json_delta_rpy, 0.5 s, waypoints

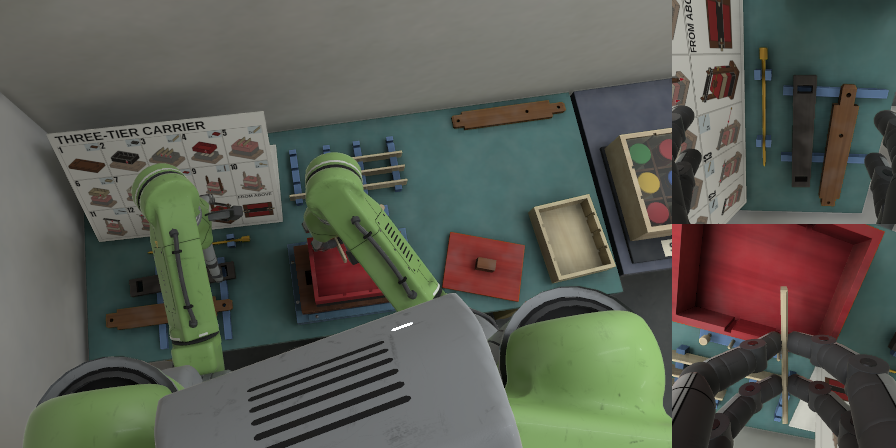R 364 -24 192, 1 2 -100, -30 95 2, 0, tips 19 -7 146, 18 9 146, -18 8 146, -18 -8 146. L 391 210 173, 0 0 -100, -100 0 0, 126, tips 18 74 147, 18 -74 147, -18 -74 147, -18 74 147. Base. Camera 94 4 1235, 26 -3 -96, -15 -99 -1

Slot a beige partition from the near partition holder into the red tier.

{"right": {"position": {"x": -53.3, "y": -5.7, "z": -2.3}, "rotation": {"roll": 0.4, "pitch": 0.7, "yaw": -17.4}, "thumb": {"thumb_x": 0.0, "thumb_y": 9.5, "thumb_z": -4.2}, "index": {"index_x": 0.0, "index_y": -14.3, "index_z": -6.5}, "middle": {"middle_x": 0.0, "middle_y": -13.8, "middle_z": -6.5}, "ring": {"ring_x": 0.0, "ring_y": 13.6, "ring_z": -6.5}}, "left": {"position": {"x": -0.2, "y": -0.2, "z": 0.3}, "rotation": {"roll": 0.1, "pitch": 0.0, "yaw": 0.0}, "index": {"index_x": 0.0, "index_y": -0.1, "index_z": 0.0}, "middle": {"middle_x": 0.0, "middle_y": -0.1, "middle_z": 0.0}}}
